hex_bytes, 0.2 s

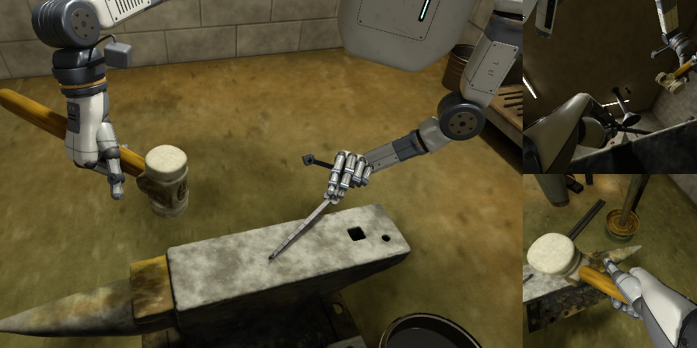R -173 430 422, 48 85 22, -42 44 -79, 0, tips 64 97 78, 21 33 77, 5 30 64, -11 29 57, -27 33 62. L 168 516 467, -36 -3 -93, -1 100 -2, 0, tips 15 -41 124, 22 -52 126, 4 -53 124, -10 -43 56, -22 -42 51. Camera 539, 4 71 70, 100 -6 0

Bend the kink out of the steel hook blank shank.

7E8814822800800800FFF8008008008008008008008008008008008008008008007F98287FB800800800FFF800800800800800800800800800800800800800800800
